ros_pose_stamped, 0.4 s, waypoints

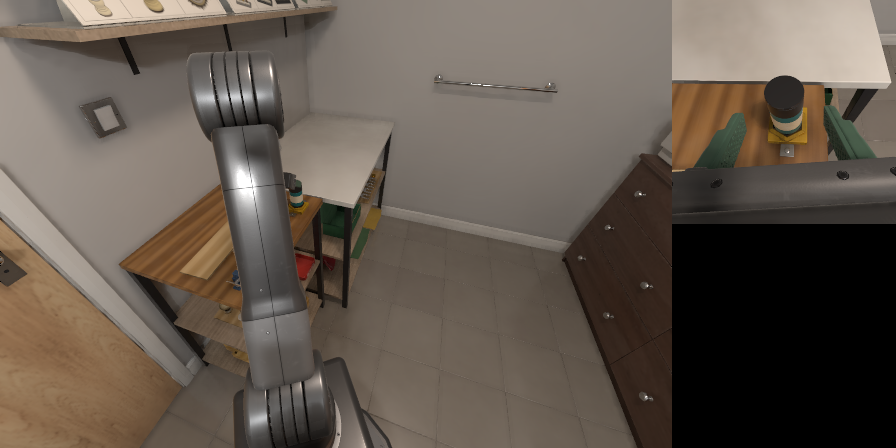R 709 -111 157, 68 -42 -61, -52 -86 1, 73. Base. Camera -88 -26 648, 72 -24 -66, -31 -95 0
pose: {position: {x: 0.7090, y: -0.1112, z: 0.1566}, orientation: {x: 0.864, y: -0.239, z: 0.426, w: 0.122}}
gripper: {position: 0.0729}
base: {forward: 0.0000, left: 0.0000, turn_left: 0.000}

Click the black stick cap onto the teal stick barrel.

pose: {position: {x: 0.6883, y: -0.0985, z: 0.1744}, orientation: {x: 0.864, y: -0.240, z: 0.425, w: 0.122}}
